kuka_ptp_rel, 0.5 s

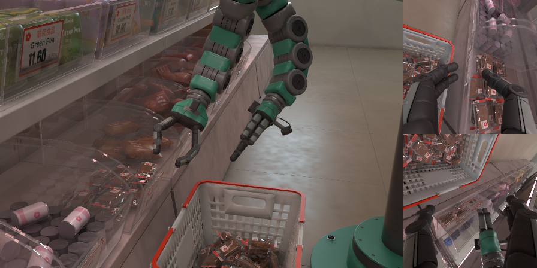R joints -18 35 11 28 -49 -27 -64, 484 38 134, 50 67 -55, -24 72 65, 126, tips 0 -75 145, 12 74 146, -12 74 147. L joints -6 34 -16 14 112 -20 99, 654 144 147, 35 66 -66, 91 -9 40, 43, tips 0 31 145, 12 -29 147, -12 -29 147. Camera 469 1210 593, 9 -94 -34, -99 -11 1

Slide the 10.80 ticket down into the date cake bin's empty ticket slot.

L: PTP_REL {A1 -3.09, A2 -3.93, A3 -3.26, A4 3.87, A5 9.04, A6 1.63, A7 5.01}
L: GRIP(50.0)
